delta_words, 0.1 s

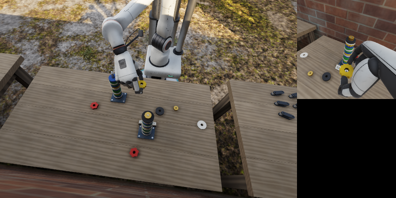R -10 611 427, 43 90 0, 2 -1 -100, 28, tips 23 33 156, 23 100 158, 9 65 89, -14 61 79, -31 60 72. Base. Camera 853, 3 87 49, 100 -4 0

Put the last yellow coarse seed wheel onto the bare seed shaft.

R left 41 up 32 away 16 tipaway 1 cw 3 close 16t501507498i501493498m500500500r500500500l501500500 B500500500
